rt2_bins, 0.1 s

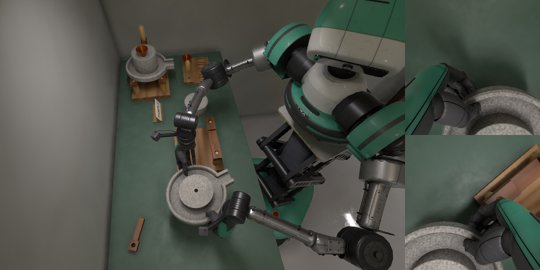R 542 -52 158, 14 71 -69, 2 -70 -72, 14, tips 16 39 122, 22 68 125, 4 67 125, -12 66 122, -27 64 110. L 537 130 158, 18 -70 -69, 2 -70 72, 14, tips 15 -41 123, 21 -70 125, 3 -69 125, -13 -68 122, -28 -66 109. Base. Camera 653 325 976, -24 -50 -83, -90 44 0

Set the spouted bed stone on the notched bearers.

0 127 120 133 128 128 128 255 128 128 128 128 128 128 128 128 128 128 128 128 128 128 128 129 120 133 129 127 126 255 127 129 129 128 128 128 128 128 128 128 128 128 128 129 128 128 128 128
